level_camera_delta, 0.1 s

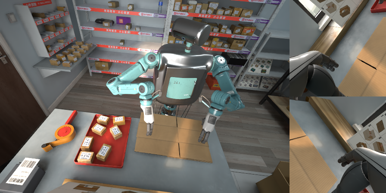R 59 625 475, -3 99 17, 14 17 -98, 96, tips 15 -12 123, 21 106 124, 4 106 125. L 367 624 434, 6 99 16, 37 -17 92, 94, tips 15 8 124, 22 -101 125, 4 -101 126. Base. Camera 797, 4 66 75, 100 -6 0

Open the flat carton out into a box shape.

R501498503500500500500t500500500i500500500m500499500 L501499503500500500501t500500499i500500500m500500500 B455516477
